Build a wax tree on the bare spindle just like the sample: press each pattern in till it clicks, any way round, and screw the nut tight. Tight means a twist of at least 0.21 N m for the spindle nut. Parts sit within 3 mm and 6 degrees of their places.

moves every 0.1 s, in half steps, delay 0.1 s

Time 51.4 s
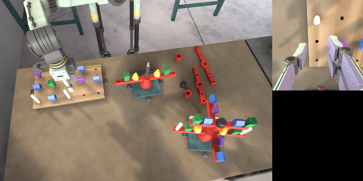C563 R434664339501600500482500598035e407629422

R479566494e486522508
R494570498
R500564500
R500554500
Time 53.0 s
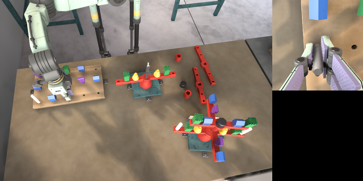C563 R429684338500600500481500598011e403638423

R500496500
R502474501
R510448502e510472495
R538424506e518458492
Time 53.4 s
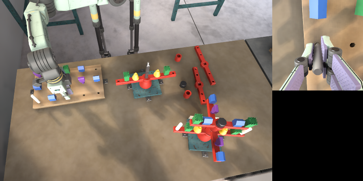C563 R430678338500600500482500598011e404635423

R570414514e526450489
R595420521e530452484
R607432524e533458481
R615440525e539460476
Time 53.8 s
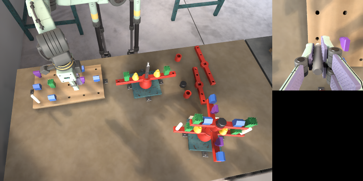C563 R449662342500600499481501598011e410625420

R618444526e545460472
R618448526e548464471
R619450524e553466469
R618452526e559466469
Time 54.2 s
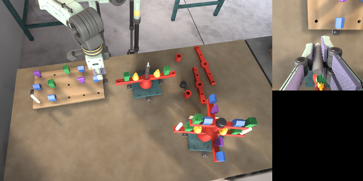C563 R474650348499600499482500598011e420616414

R618450526e565464471
R621448525e572464470
R621448525e577464472
R618452526e582476470
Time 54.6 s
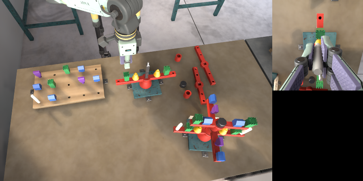C563 R500639353499600500482500598011e435609408

R620452527e590490462
R623456526e596490466
R621466525e598482480
R620488527e594488485
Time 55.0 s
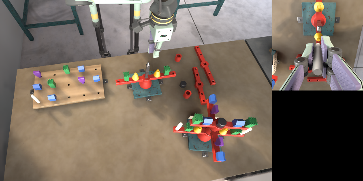C563 R526629359499600500482500598011e456605402

R611516523e577500484
R582562516e540520479
R546600509e501538475
R518624503e476550474
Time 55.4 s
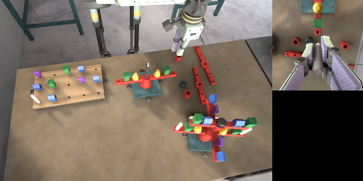C563 R545641363499600500481500598011e467609398

R504626500e466552476
R497606501e471544480
R497576501e482532487
R498542499
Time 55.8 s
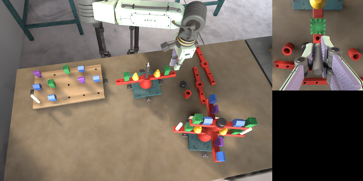C563 R545663364500600500482500598011e461618393

hold
hold
hold
R500514500
R500528500
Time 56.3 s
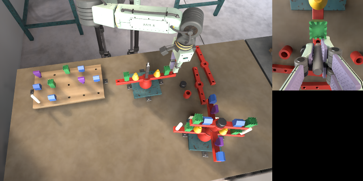C563 R545665363500600500482500598011e461619393

R500534500499500504500
R500534500499500508500
R501534503497500514500
R502532501496500516500e529496498
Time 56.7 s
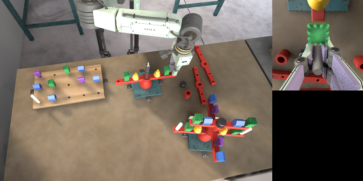C563 R545672364496600499481500598011e463621392

R500526500498500512500
R498518499501500503500
R496496500504500489500
R493480502506500479500
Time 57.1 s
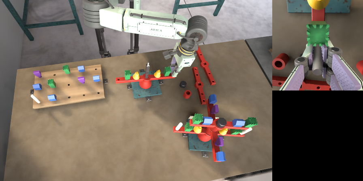C563 R546674364492600497481501598010e464621392

R493480502504500484500
R496490500502500494500
R498498499
hold
